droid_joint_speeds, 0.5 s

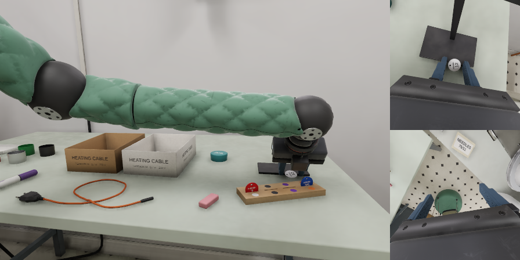R joints 48 52 -50 116 -111 104 -127, 682 -288 243, 0 0 -100, 0 -100 0, 110. L joints 51 13 -66 67 10 -83 89, 965 61 17, 51 39 -77, 60 -80 0, 38. Torso joints 766. Camera 385 -227 253, 64 74 -20, 75 -66 -3

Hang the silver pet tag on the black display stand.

[0.00, 0.00, 0.00, 0.00, 0.00, 0.00, 0.00, 0.00, 0.00, 0.00, 0.00, 0.00, -0.01, 0.01, 0.01, 0.71, 0.000]
